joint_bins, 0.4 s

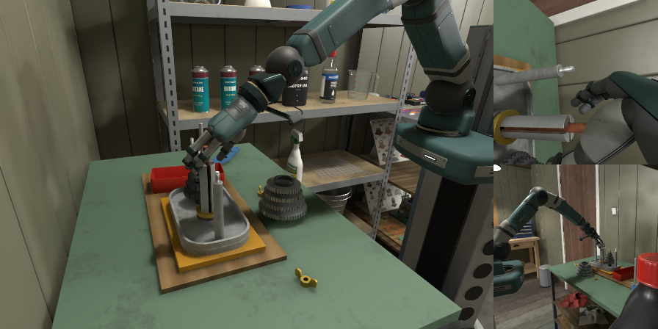R joints -19 36 89 4 -43, 727 211 957, 45 -28 -85, 62 78 8, 74, tips 15 3 125, 24 92 126, 6 92 126. Torso joints 566. Camera 716 764 1176, -11 -92 -38, -99 12 1

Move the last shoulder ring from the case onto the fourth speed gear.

128 155 133 97 128 166 128 130 128 128 125 128 128 126 128 128
